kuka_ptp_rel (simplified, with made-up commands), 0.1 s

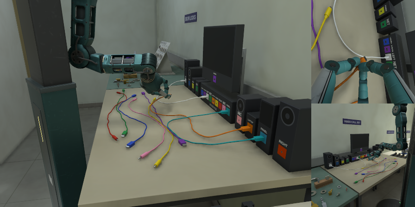R joints 44 -18 108 44 -99 -3, 376 -52 927, 80 9 -59, 38 -83 40, 7, tips 0 -16 152, -2 -1 144, -15 9 152. Torso joints 824. Base. Camera -306 -849 1210, 58 75 -30, 79 -62 -3

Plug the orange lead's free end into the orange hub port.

PTP_REL {A1 -0.69, A2 0.50, A3 0.07, A4 -0.13, A5 3.17, A6 3.40}
GRIP(0.0)
